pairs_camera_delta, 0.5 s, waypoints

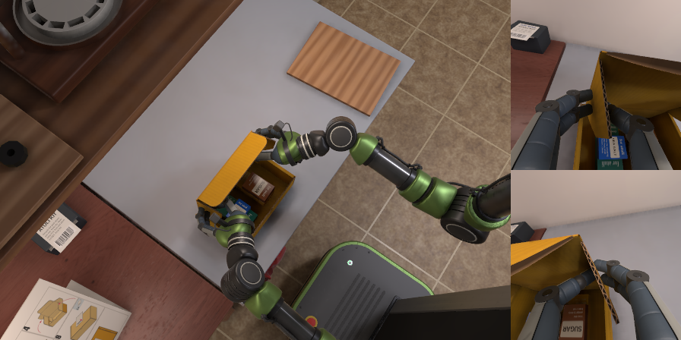R -1 -75 1164, -73 -19 66, 53 -76 37, 0, tips 0 -6 141, 12 5 146, -12 13 144. L -117 97 1110, -60 -36 71, 63 -77 14, 0, tips 0 5 143, 12 -11 145, -12 -10 144. Base. Camera 1994, 0 -31 -95

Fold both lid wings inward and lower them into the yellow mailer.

R: position x=+2 y=+13 z=+0 rotation rx=-0.5 ry=-7.5 rz=+4.8 thumb thumb_x=+0 thumb_y=+8 thumb_z=-3 index index_x=+0 index_y=-21 index_z=-12 middle middle_x=+0 middle_y=-14 middle_z=-5 | L: position x=+12 y=+0 z=+6 rotation rx=+8.4 ry=-2.4 rz=-1.1 thumb thumb_x=+0 thumb_y=-12 thumb_z=-6 index index_x=+0 index_y=+23 index_z=-12 middle middle_x=+0 middle_y=+7 middle_z=-3 | base forward=+0 left=+0 turn_left=+0.0
